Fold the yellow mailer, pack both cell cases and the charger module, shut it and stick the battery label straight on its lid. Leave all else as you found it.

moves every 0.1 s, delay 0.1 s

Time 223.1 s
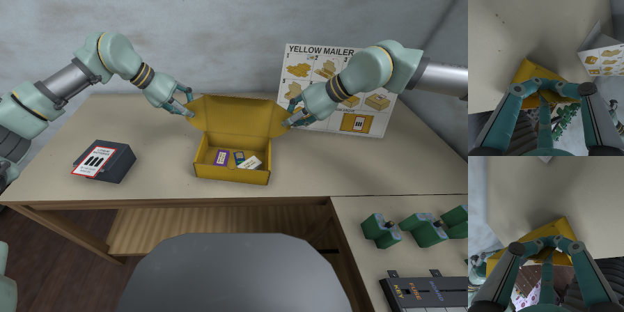C548 R539590362450580533518546413000t500495646i507503646m493508646e619537293 L467589372558580519537454581002t500513643i507504644m497495644e391559306 E500548

R486501486496522511500 L512502481492476489500i482500490m510512491
R486501487496521512500 L513503483492476488500
R486502488496521512500 L514503484491476487500i482499491
R485503489495522513500m518487487 L514505484489475486500m512512490
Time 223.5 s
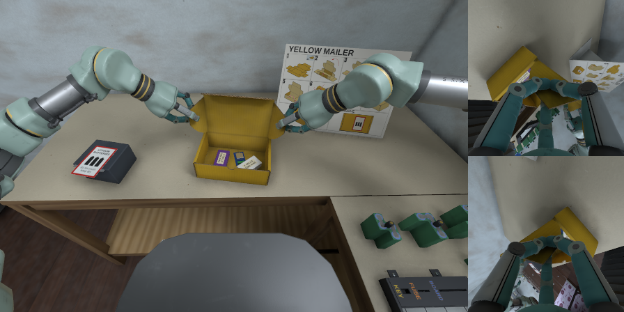C548 R535590358451576543486542410000t500495646i507503646m491507647e621538291 L470590366560574530503460592003t500514643i507505643m495496645e387565302 E500548

R485504490495522514500 L515505485487475485500i481497491
R484505491494522515500 L515506486486476485500
R484506492493523516500e497518507 L511510486489482488500i481495492m515513488
R484507493492522517500e495518508 L507514485493489492500i484499492m517510488
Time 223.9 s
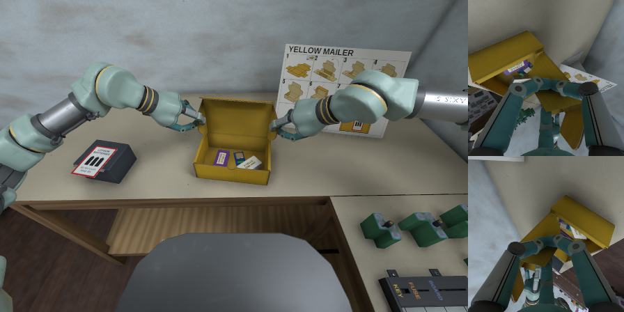C548 R531591355452571552458533416001t500495646i507503646m490508648e621542292 L474591362561569538470475592006t500515643i506506642m492496646e385572299 E500548

R487510491493517514500m520485485 L503518484498496496500m518510487
R489513489496510509500 L500521484502501499500
R492515487500503504500m519483485 L499523486505503501500
R494516486503499500500 L499523488506505502500
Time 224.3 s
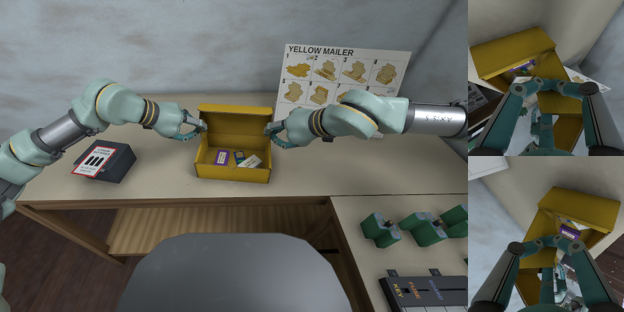C548 R528595352453568556438520424002t500495646i507502645m490510648e621547293 L474596358562566542463478590007t500516643i505506641m491497646e383576295 E500548

R496518487505496498500m520484485 L499518492
R497518489506495497500 L500513496502503501500i486499494
R498514492
hold
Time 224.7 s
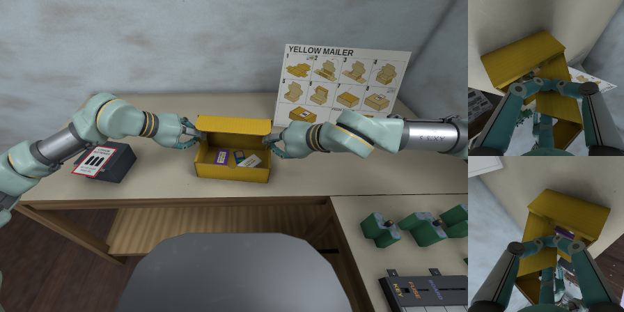C548 R527600348453566559441526424002t500495646i506502645m489510648e621552293 L474600355563565543466473590006t500516643i505506641m491495646e381580292 E500548

R499504498501498499500
hold
hold
R498503499
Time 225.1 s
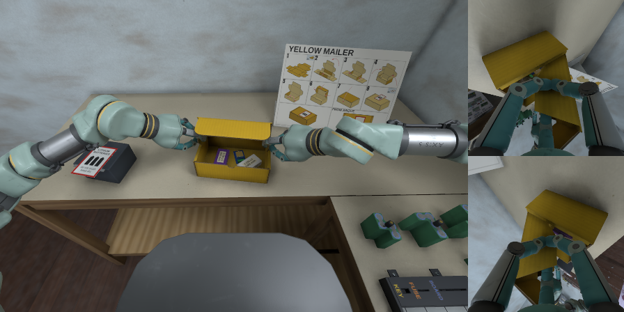C548 R528601348453565560442528424002t500494647i506502645m489509648e622553292 L474601355562565543466472590006t500516643i506506642m492495646e381580291 E500548

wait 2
Rt500514492i484492490m519486486
Rt500500497i497500496m507493492
Rt500482500i517511501m487505498
Rt500470501i526517502m476511499
Rt500465501i530520503m474514500
